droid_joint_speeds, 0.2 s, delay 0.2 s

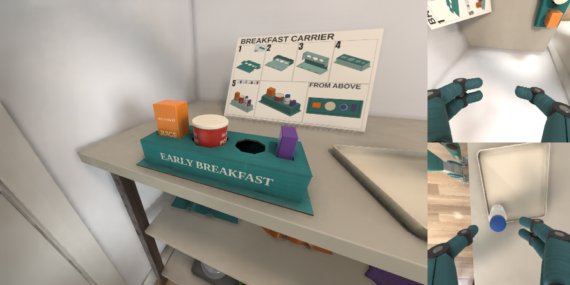R joints 110 98 -84 123 104 -82 44, 406 -320 144, 3 2 -100, 100 7 3, 70, tips 0 -44 145, 12 43 146, -12 42 146. L joints 156 41 -113 60 -74 109 -149, 567 192 436, 21 53 -82, -98 12 -18, 49, tips 0 34 131, 12 -32 132, -12 -33 132. Torso joints 428. Base. Head 20 28. Camera 188 31 170, 83 30 -47, 34 -94 0

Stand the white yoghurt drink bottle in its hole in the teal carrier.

[-0.05, -0.01, -0.02, 0.00, -0.04, 0.05, -0.01, 0.44, 0.000, 0.000, 0.000, 0.000, 0.000, 0.000, 0.000, 0.000, 0.000, 0.00, 0.00, 0.00, 0.00, 0.00, 0.00, 0.00, 0.60, 0.000, 0.000, 0.000, 0.000, 0.000, 0.000, 0.000, 0.000, 0.000, 0.000, 0.000, 0.000, 0.00, 0.00, 0.00]
